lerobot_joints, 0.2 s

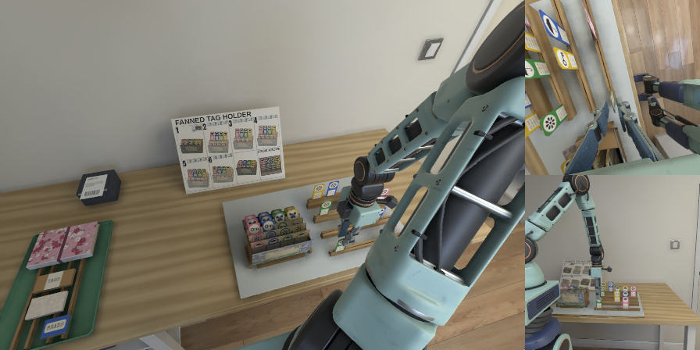R joints 61 35 26 127 -36 25 -96, 325 -234 113, 0 0 -100, -100 1 0, 20. Torso joints 444. Base. Head -15 45. Camera -1 114 782, 68 -18 -71, -26 -97 0
{"j1.pos": 60.8, "j2.pos": 34.6, "j3.pos": 25.7, "j4.pos": 127.1, "j5.pos": -35.8, "j6.pos": 25.4, "j7.pos": -95.8, "grip.pos": 14, "t1.pos": 443.7, "forward.pos": 0.0, "left.pos": 0.0, "turn_left.pos": 0.0, "pan.pos": -15.0, "tilt.pos": 45.1}

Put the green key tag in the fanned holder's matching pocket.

{"j1.pos": 59.8, "j2.pos": 35.5, "j3.pos": 24.5, "j4.pos": 127.1, "j5.pos": -36.8, "j6.pos": 24.3, "j7.pos": -94.8, "grip.pos": 14, "t1.pos": 443.8, "forward.pos": 0.0, "left.pos": 0.0, "turn_left.pos": 0.0, "pan.pos": -14.9, "tilt.pos": 45.1}
